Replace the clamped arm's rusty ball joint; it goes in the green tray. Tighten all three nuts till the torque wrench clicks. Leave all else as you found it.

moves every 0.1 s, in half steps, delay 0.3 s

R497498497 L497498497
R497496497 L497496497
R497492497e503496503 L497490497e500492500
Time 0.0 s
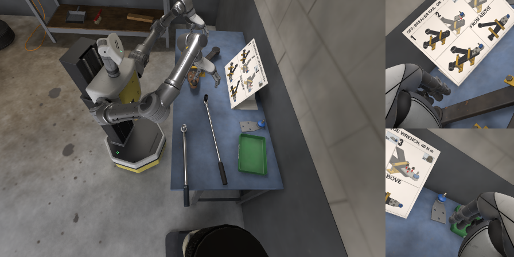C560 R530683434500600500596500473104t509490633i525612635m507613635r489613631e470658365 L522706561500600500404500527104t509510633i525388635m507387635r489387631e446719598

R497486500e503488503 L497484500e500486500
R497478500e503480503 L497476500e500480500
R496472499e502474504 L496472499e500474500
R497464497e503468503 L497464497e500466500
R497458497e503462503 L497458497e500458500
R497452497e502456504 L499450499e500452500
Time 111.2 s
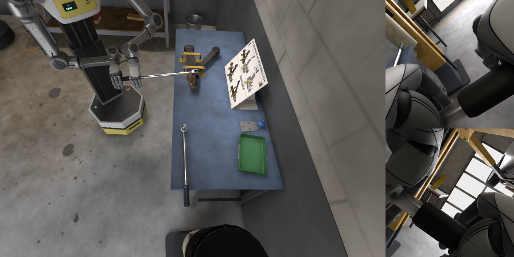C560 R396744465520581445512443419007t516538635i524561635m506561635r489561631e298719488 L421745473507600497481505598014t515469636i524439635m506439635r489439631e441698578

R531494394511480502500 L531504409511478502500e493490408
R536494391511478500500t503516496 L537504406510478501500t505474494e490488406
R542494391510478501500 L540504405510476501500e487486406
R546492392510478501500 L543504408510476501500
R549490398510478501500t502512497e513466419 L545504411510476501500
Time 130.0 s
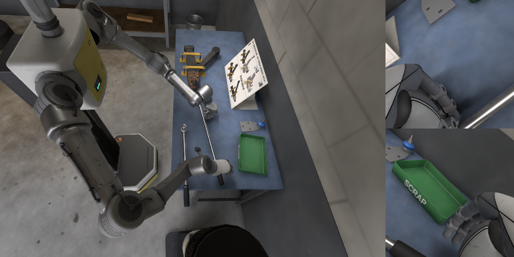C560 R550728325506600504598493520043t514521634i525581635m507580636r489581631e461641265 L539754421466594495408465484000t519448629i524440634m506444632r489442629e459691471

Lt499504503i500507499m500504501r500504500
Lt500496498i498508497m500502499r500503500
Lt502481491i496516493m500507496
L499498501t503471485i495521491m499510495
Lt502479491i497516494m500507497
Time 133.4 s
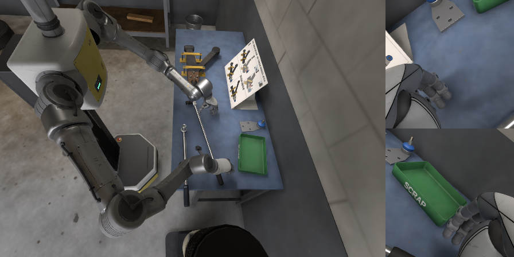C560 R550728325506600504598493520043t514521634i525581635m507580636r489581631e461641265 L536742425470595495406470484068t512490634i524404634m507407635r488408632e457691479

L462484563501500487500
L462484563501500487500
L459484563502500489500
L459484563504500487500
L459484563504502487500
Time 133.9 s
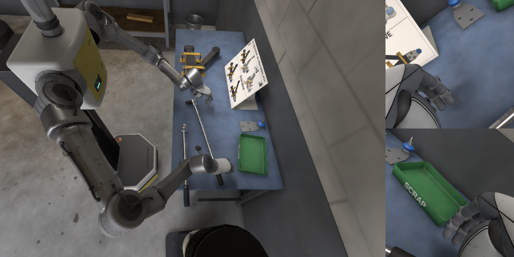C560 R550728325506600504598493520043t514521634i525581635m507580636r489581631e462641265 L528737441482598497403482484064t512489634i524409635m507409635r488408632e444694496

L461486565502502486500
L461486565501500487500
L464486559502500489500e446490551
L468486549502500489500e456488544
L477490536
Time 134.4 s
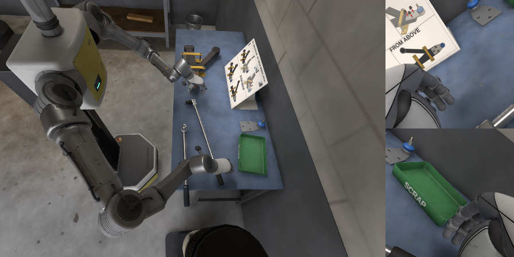C560 R550728325506600504598493520043t514521634i525581635m507580636r489581631e462641265 L519733457494600499401494485064t512489634i524409635m507409635r488408632e429695510

R499498501 L488496519500500497500
hold
hold
hold
hold
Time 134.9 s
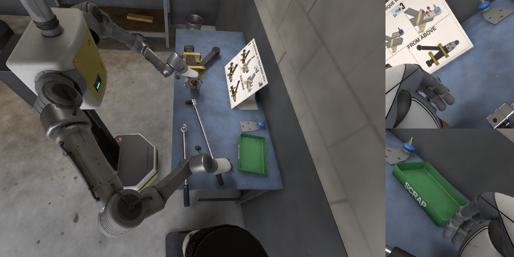C560 R550728325506600503598493520043t514521634i525581635m507580636r489581631e462641265 L515731464500600500401500485064t512489634i524409635m507409635r489408631e422693517

L498498476
L499500452500500497500
L495504441502498489500
L490510447505494480500
L483516462506492470500
L481518479507492463500e451534473
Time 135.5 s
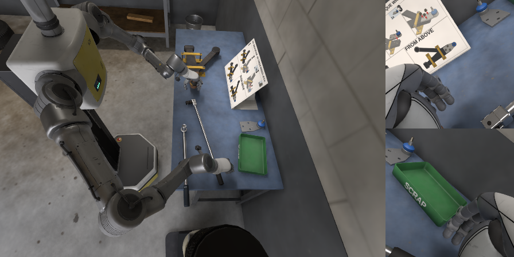C560 R550728325506600503598493520043t514521634i525581635m507580636r489581631e462641265 L515731458501600500401501485064t512489634i524409635m507409635r489408632e423696512

L478520488507492460500e443530479
L478524491507492460500e444528478
L483536492509492464500
L486550492508494469500
L491562495
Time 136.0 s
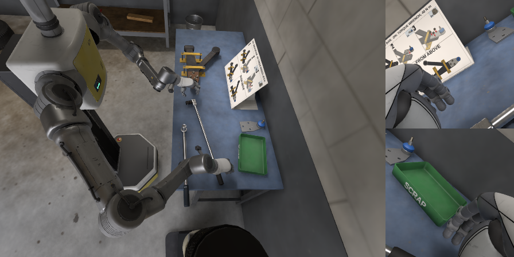C560 R550728325506600503598493520043t514521634i525581635m507580636r489581631e462641265 L512735451529595507407530479064t512489634i524409635m507409635r489408632e411705505

L499566501501500493500
L513544507500500497500e508500494
L522520509
L516502507
L504500504
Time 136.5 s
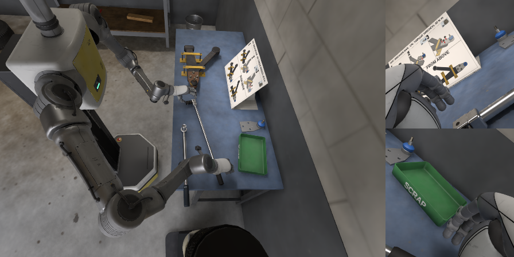C560 R550728325506600503598493520043t514521634i525581635m507580636r489581631e462641265 L511748450545588513414547478064t512489634i524409635m507409635r489408632e405709500

hold
Lt500497500
L500500503
L509498505500502500500
L520498508500504500500
L529500510500506500500t501495501
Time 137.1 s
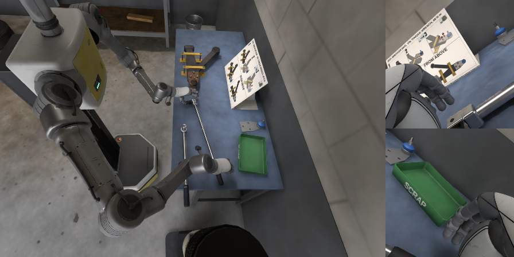C560 R550728325506600503598493520043t514521634i525581635m507580636r489581631e462641266 L514750451545588512415547477066t512491634i524409635m507409635r489408632e407709500

L529500510500506500500
L529498510499508499500
L529498510499508499500t501495500
L530498512500506497500e527488512
L529496510501506499500
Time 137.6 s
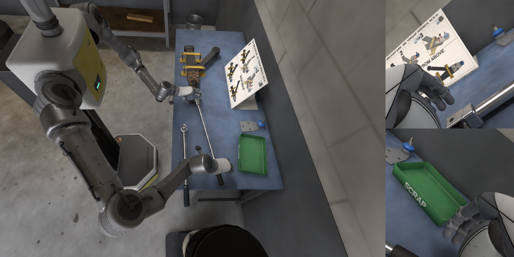C560 R550728325506600503598493520043t514521634i525581635m507580636r489581631e462641266 L521750452545589510413546482065t512490634i524409635m507409635r489408632e411707502

L521488506500504500500
L516478507
L511470505
L511468505
L513470504
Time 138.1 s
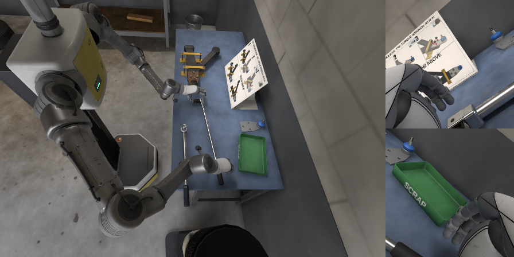C560 R551728325506600503598493520043t514521634i525581635m507580636r489581631e462641265 L527748454546588508413547485064t512489634i524409635m507409635r489408632e416704504

L516474504
L519476504t500499499
L520476505
L521478506e526486505
L523480505t500500501
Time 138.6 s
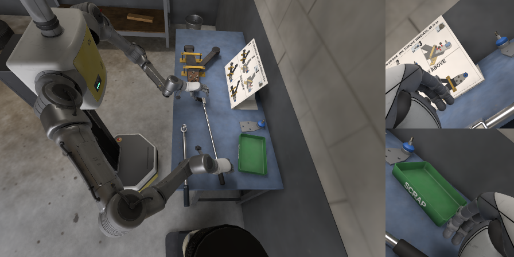C560 R551728325506600503598493520043t514521634i525581635m507580636r489581631e462641265 L532741455546588508413547485062t512487634i524409635m507409635r489408632e420703505

L524484506t500501500
L526486505t500502500
L526488508t500501500
L524488506
L516480504
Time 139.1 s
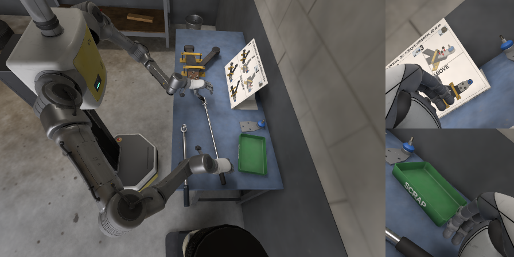C560 R550728325506600503598493520043t514521634i525581635m507580636r489581631e462641265 L538737456546588508413547485063t512488634i524409635m507409635r489408632e425700505

L504470501
L496456502t500503500e513484515
L496444502
L499434501t500501500
L499430501
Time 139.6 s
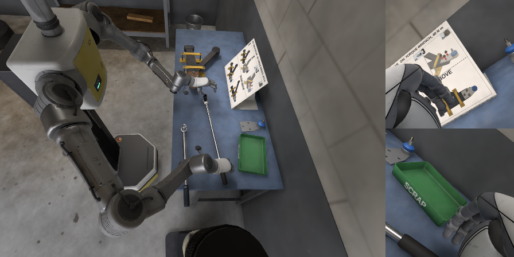C560 R550728325506600503598493520043t514521634i525581635m507580636r489581631e462641265 L542731456546588508413547485064t512489634i524409635m507409635r489408632e429698506

L497434500t500499500e522478515
L499444501
L499464501
hold
hold
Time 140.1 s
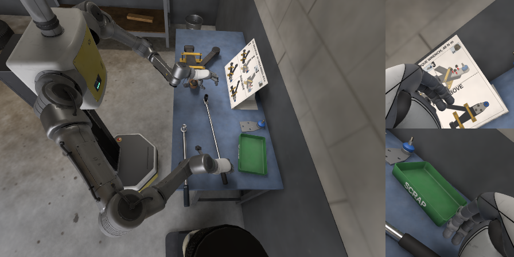C560 R550728325506600503598493520043t514521634i525581635m507580636r489581631e462641265 L542715456546588508413547485064t512489634i524409635m507409635r489408632e433693510

hold
R478496512
R455494524499498501500
R433490536
R421490541497498503500
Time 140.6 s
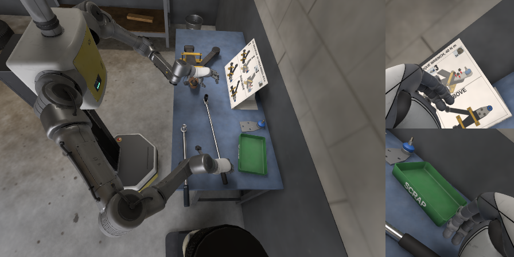C560 R549728326506600503598493520043t514521634i525581635m507580636r489581631e461641265 L542714456546588508413547485064t512489634i524409635m507409635r489408632e433692510

R410490549499496504500
R404490552499496504500e491500495
R403488554497496506500
R403490554497496506500
R407490552497496506500
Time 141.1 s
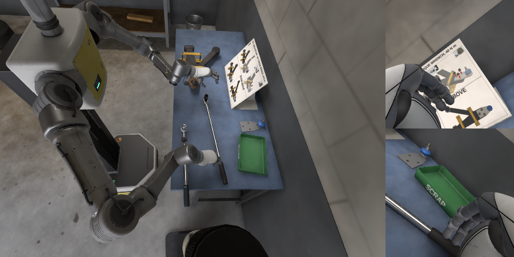C560 R529726337504600502597495522043t514521634i525581635m507580636r489581631e456642262 L542713456546588508413547485064t512489634i524409635m507409635r489408632e433692510

R414490548499496504500
R428492539499496504500
R441496530e507510507
R467496518e509502505
Re506502505
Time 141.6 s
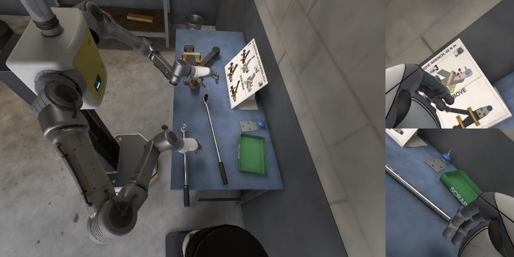C560 R507723349501600501597499525043t514521634i525581635m507580636r489581631e454646262 L542713456546588508413547485064t512489634i524409635m507409635r489408632e433692510

hold
R497500500
hold
L497500506501500501500
L501502517504500504500e501498501
L504506534509500511500e504496501
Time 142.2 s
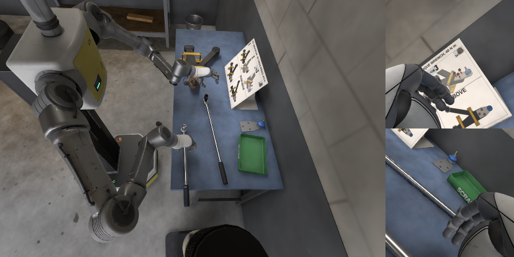C560 R503723351500600500597500526043t514521634i525581635m507580636r489581631e455647262 L542714456546588508413547485064t512489634i524409635m507409635r489408632e434693510

L506512549513498521500e507496501
L505516565518500528500e510494501
L501518575521502533500e510494501
L497520582520506540500e510492501
L490520584520512546500e513490501
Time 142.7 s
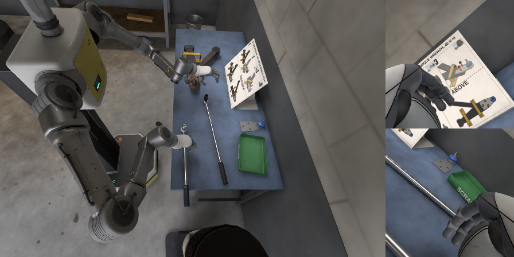C560 R503723351500600500597500526043t514521634i525581635m507580636r489581631e455647262 L543716464537592515408538488064t512489634i524409635m507409635r489408632e434692511

L480520583516520550500e513488504
L473516576510530553500e513488504
L468510566503540552500e514488502
L463502553497550550500e514488502
L460494542490558543500e514486505
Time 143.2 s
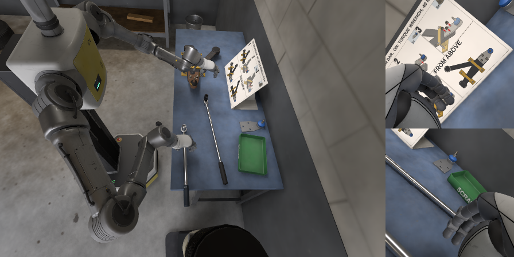C560 R503723351500600500597500526043t514521634i525581635m507580636r489581631e455646262 L540722486502596528400502503064t512489634i524409635m507409635r489408632e436689512

L461486529484564534500e514486505
L465478519477568525500e514486505
L468472511472570515500e513488504
L473468505469568507500e513488504
L477466501470564499500e514488502
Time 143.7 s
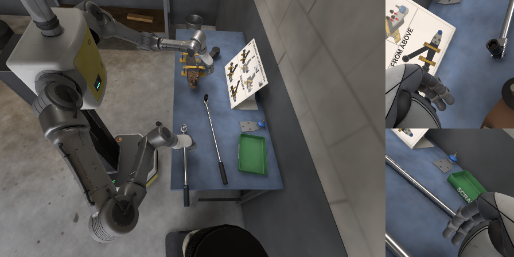C560 R503723351500600500597500526043t514521634i525581635m507580636r489581631e455646262 L530722497480594527420469550064t512489634i524409635m507409635r489408632e438686514

L482464499471558492500e513488501
L484464496473552488500e510490501
L489468495476542488500e510490501
L493476496481530491500e510492501
L494482497488520492500e508494500
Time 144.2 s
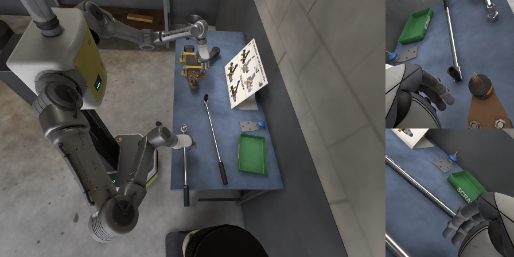C560 R503723351500600500597500526043t514521634i525581635m507580636r489581631e455646262 L524714497492599511462486592064t512489634i524409635m507409635r489408632e439684515

L496490499
L497496500499504499500
hold
hold
hold
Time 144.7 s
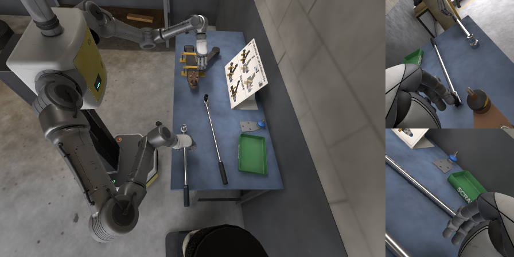C560 R503723351500600500597500526043t514521634i525581635m507580636r489581631e455646262 L523709496500600500482500598064t512489634i524409635m507409635r489408632e440683516

hold
hold
L497498497
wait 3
Lt500501500
Lt499504501i501495502m500497501r500506499
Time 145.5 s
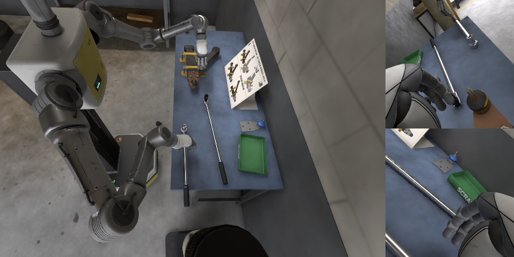C560 R503723351500600500597500526043t514521634i525581635m507580636r489581631e455646262 L524709496500600500482500598064t512489634i524409635m507409635r489408632e440683516

Lt498512501i501491502m500490501r499525490
Lt497517500i501483500m500483501r500546465
Lt498516498i500485498m500482499r500541447
Li500489498r502522456
Lm500494499
Lr501501493
Lr500499495
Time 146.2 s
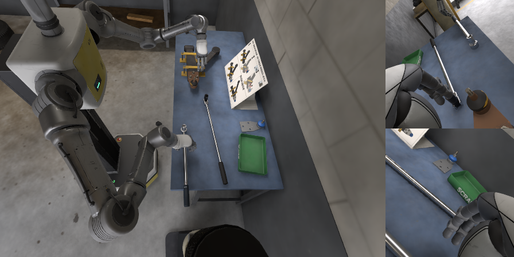C560 R503723351500600500597500526043t514521634i525581635m507580636r489581631e455646262 L524709496500600500482500598101t509507634i525390636m507391636r488457588e440683516

L497504500t501494501i500504501m500504500
L497516500t501491501i500508501m500508500r500499497e498492511
L497528500t502488501i500511500m500511500e493492516
L497532500t502489500i500511500m500511500e495498509
L497532500t502490500i500510500m500511500
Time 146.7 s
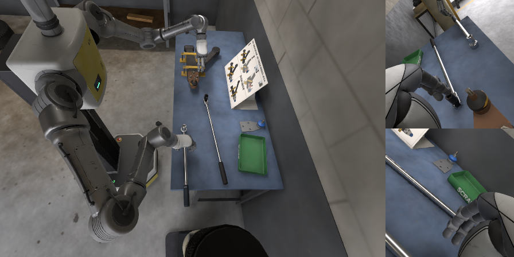C560 R503723351500600500597500526043t514521634i525581635m507580636r489581631e455646262 L524710496500600500482500598101t509507633i525390635m507389635r489457572e439683516

L497532500t502490500i500510500m500511500
L496532499500504500500t502490500i500510500m500511500
L496532499500508500500t502489500i500510500m500511500
L497532500500522500500t502490500i500510500m500511500
L499532499500548500500t502491500i500511500m500511500
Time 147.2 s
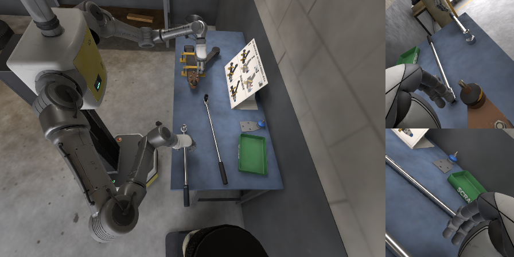C560 R503723351500600500597500526043t514521634i525581635m507580636r489581631e455646262 L523719496500600500482500598067t512490634i525407636m507407635r489457571e438684517

L500530497500568500500t501491500i500511500m500511500e563456488
L500530497500578500500t501491500i500511500m500510500e572440494
L499522501500564500500t501492500i500506500m500505500e561440497
L497508503500536500500t500498500i500504500m500504500e535464498
Lm500501500e515486495
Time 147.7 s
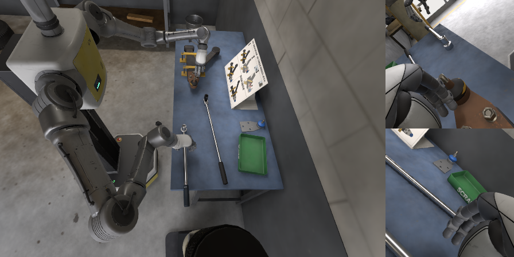C560 R503723351500600500597500526043t514521634i525581635m507580636r489581631e455646262 L523728495500600500520500598035t514475634i525424636m507424635r489457571e448677515

Lt500497499i500504499m500503499r500500499
L497498500t500500501i500501500m500501500r499500500
L499506499t500499500r499500500
L499518499t500496499i500502499m500502499r500500499
L497526497t500499500i500499500m500499500r501500500
